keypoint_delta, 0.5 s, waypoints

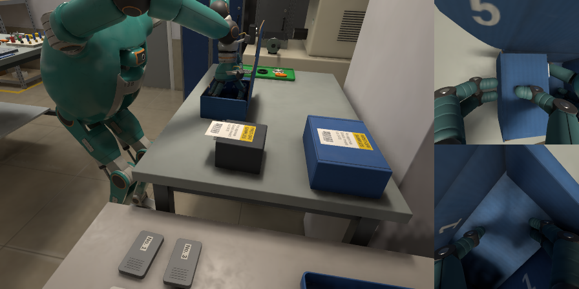R 51 377 840, 6 99 -13, -84 -2 -54, 75, tips 0 -46 144, 12 45 147, -12 48 145. L 87 318 978, 33 89 -30, -29 -21 -93, 24, tips 0 21 129, 12 -21 130, -12 -21 131. Base. Camera 1246, 2 54 84, 100 -3 0

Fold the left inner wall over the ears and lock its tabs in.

R499516499503501502495500497t500499501i500500500m500497501 L492530474542502541537484554t500502503i500500500m500500500
